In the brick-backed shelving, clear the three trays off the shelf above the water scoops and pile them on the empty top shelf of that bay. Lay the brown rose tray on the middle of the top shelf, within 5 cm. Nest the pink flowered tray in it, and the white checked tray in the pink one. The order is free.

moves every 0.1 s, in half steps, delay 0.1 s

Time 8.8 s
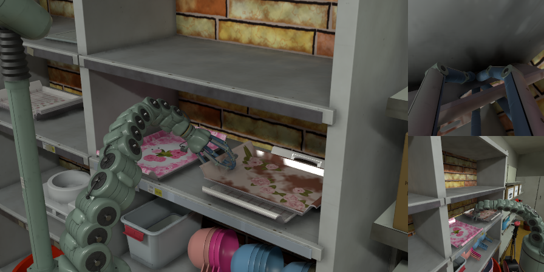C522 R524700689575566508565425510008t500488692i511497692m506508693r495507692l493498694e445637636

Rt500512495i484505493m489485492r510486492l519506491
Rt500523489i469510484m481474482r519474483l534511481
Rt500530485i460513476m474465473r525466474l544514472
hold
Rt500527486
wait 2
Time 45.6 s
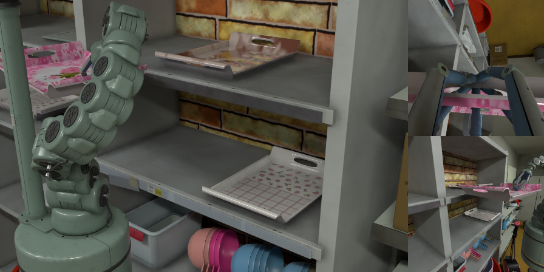C522 R424600612462569561416446509000t500491691i510497691m504506692r499501690l494498692e456569518

Rt501526487i458516474m481466478l541512474e514508501
Rt501526487i458516474m481466478l541512474e514510499
Rt501526487i458516474m481466478l541512474e514510499
Rt501526487i458516474m481466478l541512474e514510499
R502494498t501526487i458516474m481466478l541511474e514510499
R506490500513504511500t501526487i458516474m481466478l541511474e512508497
R510484505515508513500t501526487i458516474m481466478l541511474e510508495
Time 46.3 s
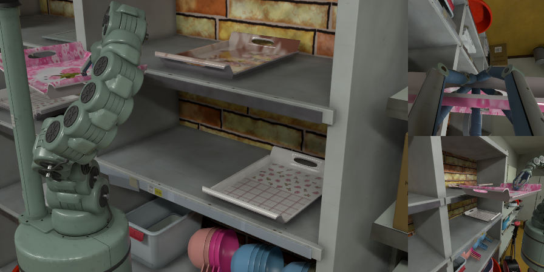C522 R424600612462570561416446510000t500491691i510497691m504506692r499501690l494498692e456568518

R521474513517516513500t501526487i458516474m481466478l541511474e502502492
R531466520519524513500t501526487i458516474m481466478l541511474e495496490
R542458528517532511500t501526487i458516474m481466478l541511474e484480495
R550450535517538511500t501526487i458516474m481466478l541511474e474470499
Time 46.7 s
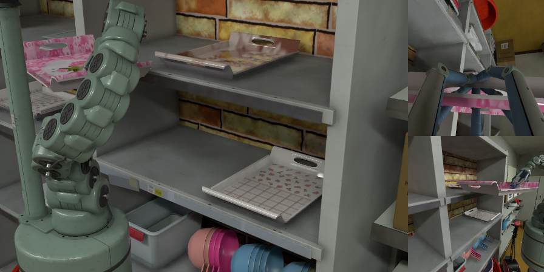C522 R428596616467567566419444516000t500491691i510497691m504506692r499501690l494498692e454566518

R556450541517540511500t501526487i458516474m481466478l541511474e470466508
R558454543515540509500t501526487i458516473m481466478l541511474e465466514
R562464543512542507500t501526487i458516474m481466478l541511474e465468520
R561470547514542505500t501526487i458516473m481466478l541511474e465470526
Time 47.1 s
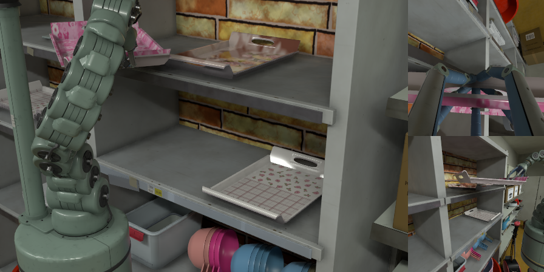C522 R440586625484566573427442536000t500491691i510497691m504506692r499501690l494498692e445556521

R563476549514540505500t501526487i458516473m481466478l541511474e470472536
R565482548514540505500t501526487i458516473m481465478l541511474e468476540
R567486550514540503500t501526487i458516473m481465478l541511474e469478546
R567488554514542501500t501526487i458516473m482465478l541511474e471478556
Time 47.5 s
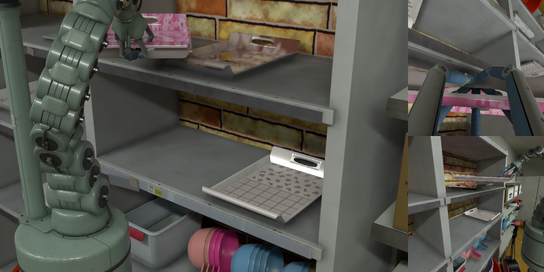C522 R452582634502567574439443554000t500491691i510497691m504506692r499501690l494498692e436548531

R567490554512540501500t501526487i458516473m482465478l541511474e473480562
R567496554512540501500t501526487i458516473m482465478l541511474e476484569
R567496554510540499500t501526487i458516473m482465478l541511474e478486577
R567494556510540499500t501526487i458516473m482465478l541511474e481490583
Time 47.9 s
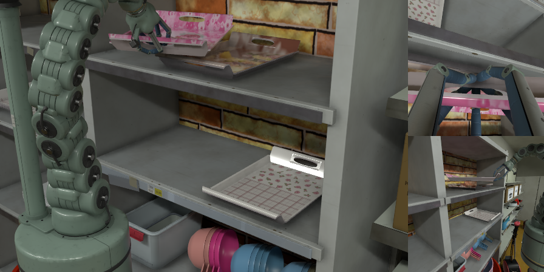C522 R468581647524569568460443572000t500491691i510497691m504506692r499501690l494498692e430543548

R565494556510538497500t501526487i458516473m482466479l540511475e485494587
R563494553510534497500t501526487i458516473m482465478l541511474e491500583
R555492545512530495500t501526487i458516473m482465478l540511475e494502570
R544494538512524495500t501526487i458516473m482466479l540511475e495504556
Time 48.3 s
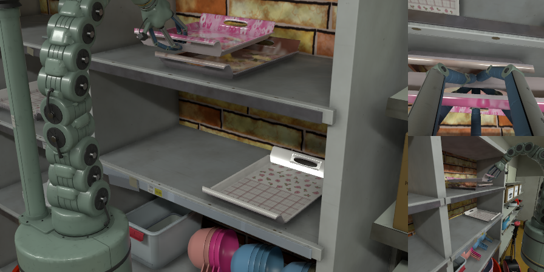C522 R483581659540572556483445582000t500491691i510497691m504506692r499501690l494498692e429541570

R530494526512518493500t501526487i458516473m482465478l540511475e494504534
R519496519512510491500t501526487i458516473m482465478l540511475e491502517
R509492510512504491500t502526487i458517473m482465478l540511475e488498497
Rt502526487i458517473m482465478l540511475e485498487
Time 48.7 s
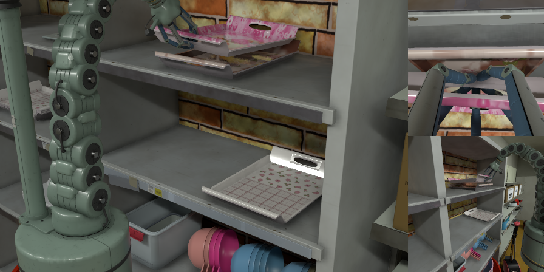C522 R491582665546573550495446584000t500491691i510497691m504506692r499501690l494498692e431543583

Rt502526487i458517473m482465478l540511475e483498481
Rt502526487i458517473m482465478l540511475e483500481
Rt502526487i458517473m482465478l540511475e483500481
Rt502526487i458517473m482465478l540511475
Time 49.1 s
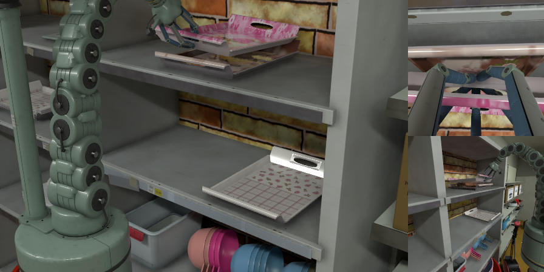C522 R491582665546573550496446584000t500491691i510497691m504506692r499501690l494498692e431543584

Rt502526487i458517473m482465478l540511475
Rt502526487i458517473m482465478l540511475
R498494500510500491500t502526487i458517473m482465478l540511475
R500496500t502526487i458517473m482465478l540511475
R500500502508500494500t502526487i458517473m482465478l540511475
R502502502506500496500t502526487i458517473m482465478l540511475
R502504504504500498500t502526487i458517472m482465478l540511475
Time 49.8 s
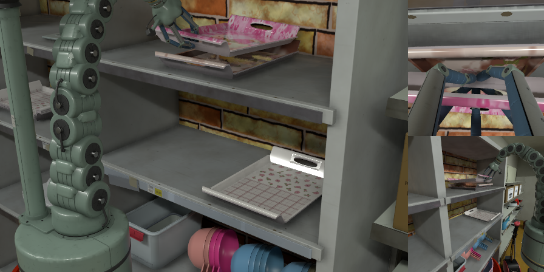C522 R491582665546574549496446584000t500491691i510497691m504506692r499501690l494498692e431543584

R502504504502500498500t502526487i458517472m482465478l540511475
R500504504504498498500t502526487i458517472m482465478l540511475
R502502506504498496500t502526487i457517472m482465478l540511475
R502506504504500496500t502526487i458517472m482465478l540511475
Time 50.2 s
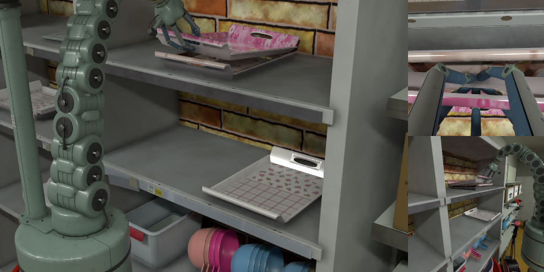C522 R492584666543578546498450587000t500491691i510497691m504506692r499501690l494498692e434544588

R502506504504500498500t502526487i458517472m483465478r518472479l541510474
R500504502504500500500t502525487i458517472m483465478r518472479l541510474
R500502500502500500500t502525487i458517472m483465478r518472479l541510474
R498500500t502525488i458517473m483465479r518472480l541510475
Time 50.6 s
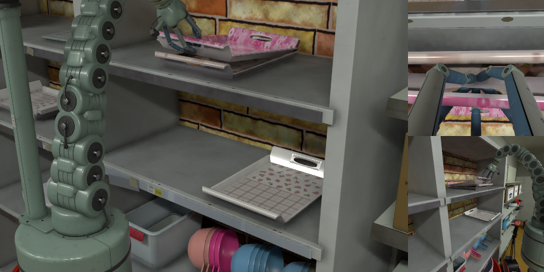C522 R492587667541580544498452588000t500492690i510497691m504505692r499502690l494498692e436545591

Rt502525488i458517473m483465479r519472480l541510475
Rt502525487i458517472m483465478r519472479l541510474
Rt502525488i458517473m483465479r519472479l541510475
Rt502525488i458517473m483465479r519472479l540510475
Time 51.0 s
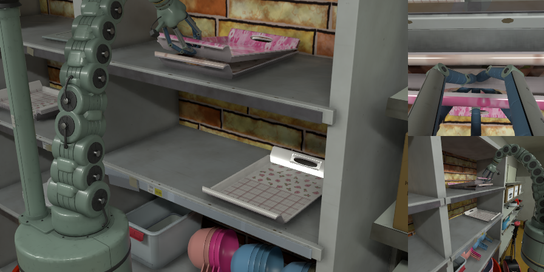C522 R492588667541580543498453588000t500492690i510497691m504505692r499502690l494498692e436545591

Rt502525488i458517473m483465479r519472479l540510475
R502500500496500492500t502521490i464515478m484471483r516475483l535509480
R502498500t501509496i484507492m494487494r507489494l516504493
R500492500t500499500i501500500m500501500r500501500l499500500
R500488498
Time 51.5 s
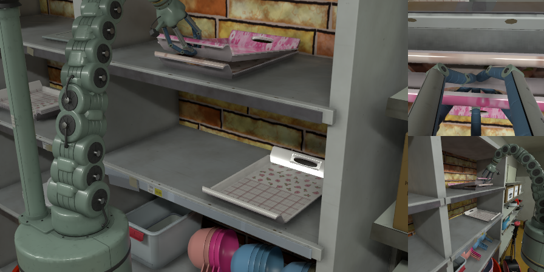C522 R493587667544580541496456590001t500490691i510497691m504506692r499502690l493498692e436546594

R502488496502500500500t500499500i502500500m501501500r499501500l499500500
R502488498t500500499i501500499m500500499r499502500l500500499
R504488500t500499498i502499499m502502499r497505500l497499499
R502490498498500502500t500493499i508497500m506508499r491512501l490497499
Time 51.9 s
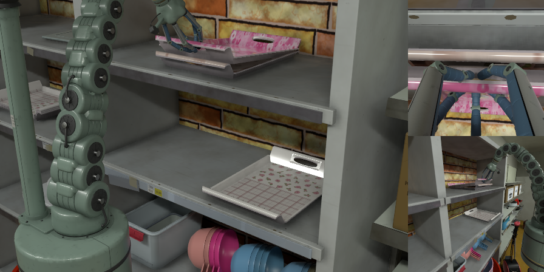C522 R493585667544580542496455589008t500485692i514495692m507509692r498503690l489497693e436545593

R500492496t500485499i514495499m509512499r488516501l486495499
R500494496500500502500t500481499i516495500m510514500r487517502l483494500
R500498494500498502500t500479498i516495500m510514500r488516501l483495500
R498500492500498502500t500481497i515495500m510514500r489515500l483495499
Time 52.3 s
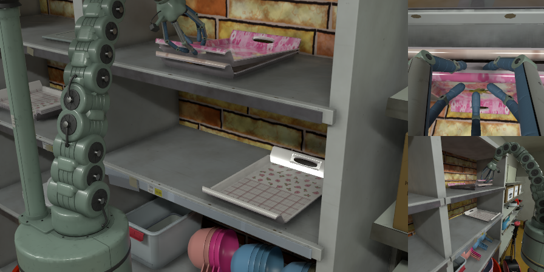C522 R493583666543580542497455589051t500461692i530490691m517523692r484522691l473491692e437545594

R496500492500498502500t500482498i517494500m510514500r489515500l484495500
R491500490502498502500t500487499i514495499m508511500l488496500
R489500489t500499501i509497499
R489504487t500508502i501500499
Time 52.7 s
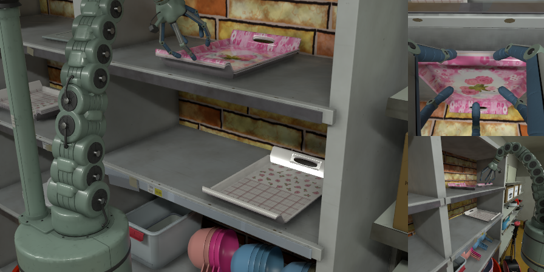C522 R492584664542580544496454588092t500440689i553483691m528539692r472539692l454485692e436544591

R489508487500500502500t500510502i495502500
R487508483i493502501
R485508481
R483506477
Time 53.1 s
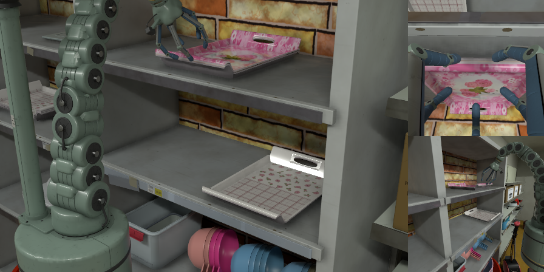C522 R489585661541580544496453588086t500450691i549484691m529540692r471539692l453485692e434543586

R476500471
R465500456
R455504444
R448504437
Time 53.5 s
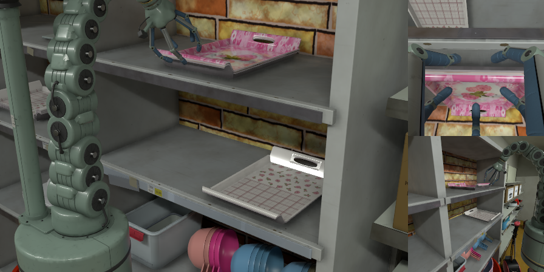C522 R484586654541580544496453588086t500450691i547485692m529540692r471539692l453485692e429542579

R446508435
R455506444
R468504462
R483504481
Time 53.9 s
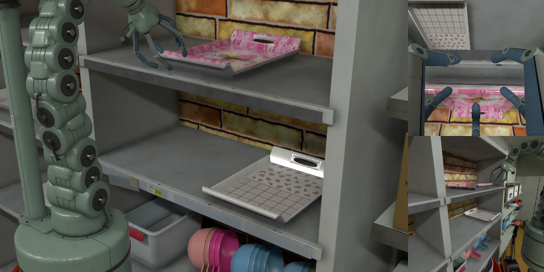C522 R473587642541579545496452588086t500450691i547485692m529540692r471539692l453485692e418541564

hold
R500500498
hold
hold
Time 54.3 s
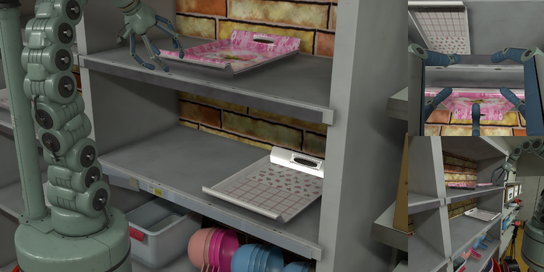C522 R472587640541580544496453588086t500450691i547485692m529540692r471539692l453485692e417541562

R500502502
R500510502e502512498
R500524500e502526498
R500538498e500540496
R500550500e498546496
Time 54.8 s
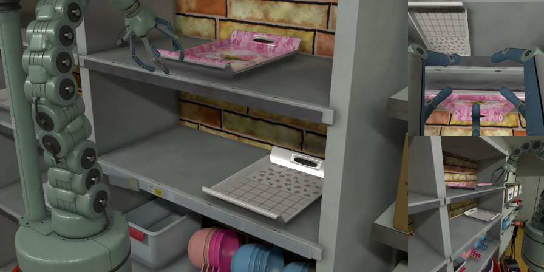C522 R472590640541580544496453588086t500450691i547485692m529540692r471539692l453485692e417543562

R500554502e498546496
R500548500e498544498
R500540498e498542498
R500540498e500542498
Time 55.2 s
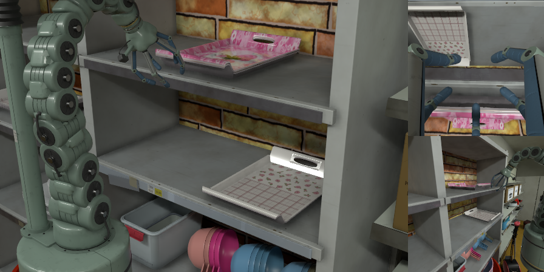C522 R472601640541580544496453588086t500450691i547485692m529540692r471539692l453485692e417552562

R500540500e500542498
R500540500e500542500
R500540500e500542500
R500540500e500542500
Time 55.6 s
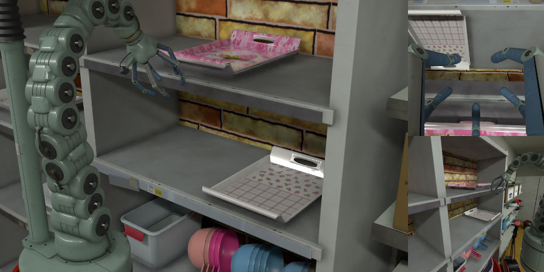C522 R472609640541580544496453588086t500450691i547485692m529540692r471539692l453485692e417561561

R500540500e500542500
R500536500e500542500
R500524500e502536502
Re500518502
